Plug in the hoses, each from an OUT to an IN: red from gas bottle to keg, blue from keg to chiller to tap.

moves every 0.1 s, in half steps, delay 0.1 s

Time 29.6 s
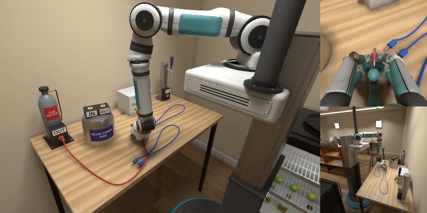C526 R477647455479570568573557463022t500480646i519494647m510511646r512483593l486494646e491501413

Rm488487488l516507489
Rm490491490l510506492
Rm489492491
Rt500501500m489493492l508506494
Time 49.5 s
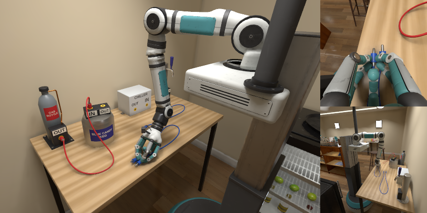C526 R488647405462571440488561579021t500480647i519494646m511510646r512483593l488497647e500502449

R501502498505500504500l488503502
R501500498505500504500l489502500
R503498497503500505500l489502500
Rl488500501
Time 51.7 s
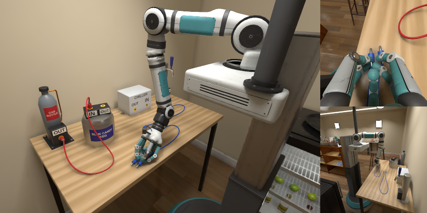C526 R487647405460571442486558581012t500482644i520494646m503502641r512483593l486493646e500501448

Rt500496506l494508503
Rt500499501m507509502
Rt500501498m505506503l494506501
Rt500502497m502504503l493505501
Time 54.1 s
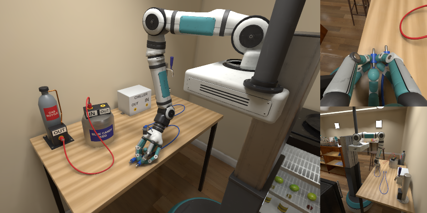C526 R488647404459571442486558581022t500480647i519493647m510512646r512483593l484495645e499502447

Rl495504504
Rm500501500l497504503
Rl497504503
Rl496504503
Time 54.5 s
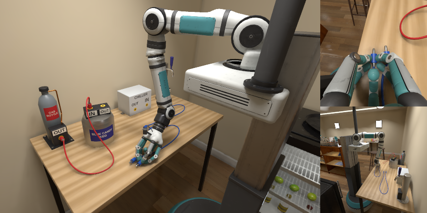C526 R488647404460571442486558580022t500480647i519493647m510512646r512483593l485495646e500502447

Rl494503503
Rl492502502
R503504500l489501502
R503506500l489501501
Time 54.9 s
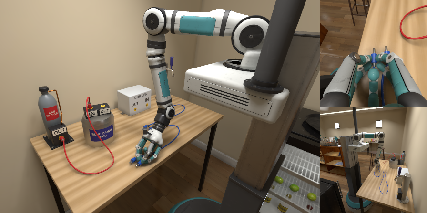C526 R488647404460571442486558580022t500480647i519493647m510513646r512483593l487496647e500502447

R503504500l489501501
Rm499501501l487502501
Rm499502502l487503503
Rm499504503l489504505
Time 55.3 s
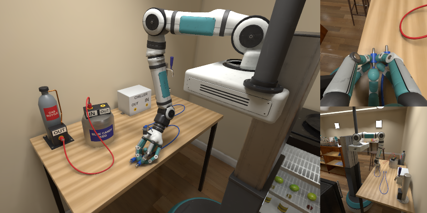C526 R488647404459571442486558580022t500480647i519493647m510512645r512483593l484494645e500502447

Rm499505503l497507503
Rm499507503l504508501
Rm499507502l506509500
Rm499508501l507508499
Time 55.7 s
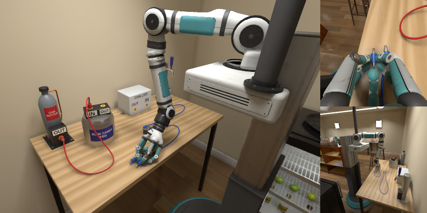C526 R488647404459571442486558580022t500480647i519493647m510512647r512483593l484495646e500502447

Rm498509500l502505501
hold
hold
hold
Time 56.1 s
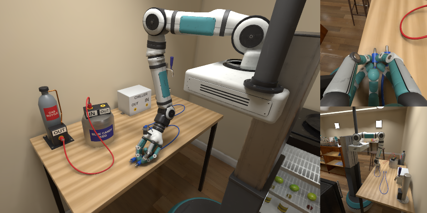C526 R488647404459571442486558580022t500480647i520493647m510513646r513483593l491500645e500502447

hold
Rm497496501l498497500
Ri499501499m490487493l515502490
hold
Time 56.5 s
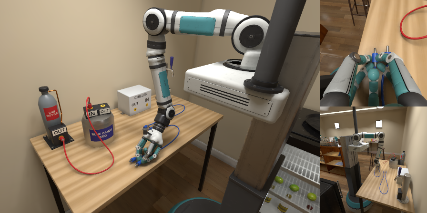C526 R488647404459571442486558580022t500480647i520493647m510513646r513483593l492499646e500502447

Ri498502498m492492493l515504489
Rm491495494l513505490
Ri496502498
Rl512505491
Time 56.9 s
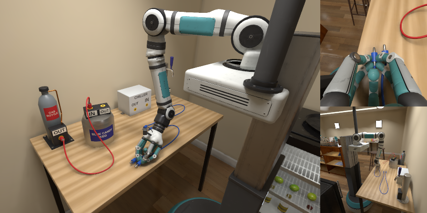C526 R488647404460571442486558581020t500480647i520494646m510509645r513483593l494497644e500502447

hold
hold
hold
R501462498510492500500
R501424498522486502500
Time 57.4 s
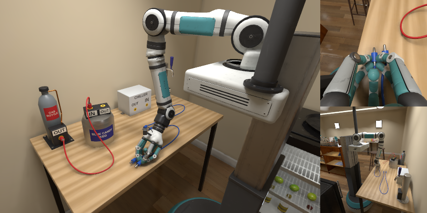C526 R488647404460571442486558581020t500480647i520494646m510509645r513483593l494497644e499502447

R494400498526484503500
R488392496524484502500
R472386493520486501500
R457388493513492500500
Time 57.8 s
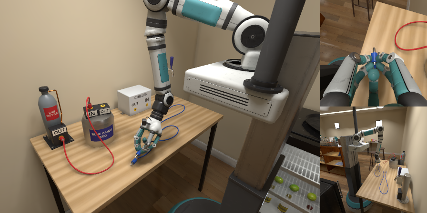C526 R487629404465580451476543587020t500480647i520495646m509509645r513483593l493498644e501477437

R445390492509494502500
R444390490506494502500
R444390490506496499500
R442392492506496499500
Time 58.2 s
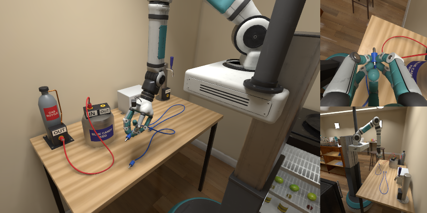C526 R476605402466583456471535589020t500480647i520495646m509509645r513483593l493498644e512452426

R441392491507494501500
R442394492507494501500
R441410503514490501500
R439436518524486502500
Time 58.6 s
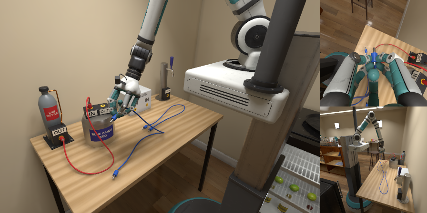C526 R462582400468585459467530589020t500480647i520495646m509509645r513483593l493498644e527436418

R439464531532480502500
R443486539537476502500
R448496543539476503500
R450498542539476503500
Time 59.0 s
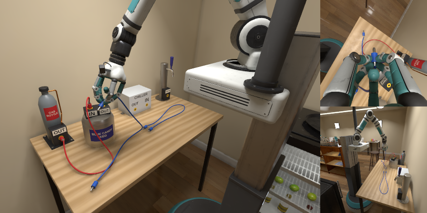C526 R449573406471592474454510588020t500480647i520495646m509509645r513483593l493498644e530434414

R454498540539476503500
R459498541537476505500
R471498546537476505500
R484498551539476503500
